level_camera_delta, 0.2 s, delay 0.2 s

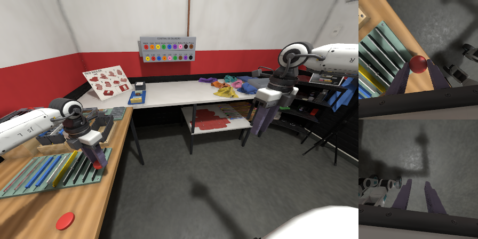R 313 297 367, 0 100 0, 93 0 37, 35. L -346 439 322, 0 100 0, 95 0 -32, 47. Base. Head -26 34. Camera 539, 0 56 83, 100 0 0

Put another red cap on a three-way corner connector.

R500500500 L499500500500500500490 B495500506
